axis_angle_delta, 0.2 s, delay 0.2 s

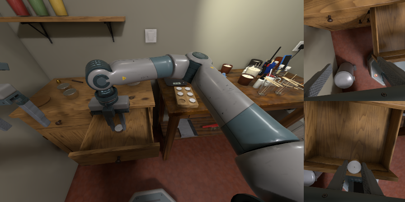R 419 108 195, 0 1 -100, -2 -100 -1, 37. L 423 439 266, 0 0 -100, 0 -100 0, 128. Base. Head -7 41. Camera 138 -7 590, 74 -9 -66, -12 -99 0

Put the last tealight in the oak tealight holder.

right position: 3.5 -8.0 2.0; rotation: 0.02 0.02 -1.00 1.0; gripper: 3.5
left position: 0.0 0.0 0.0; rotation: 0.91 -0.42 0.04 0.1
base: 0.0 0.0 0.0
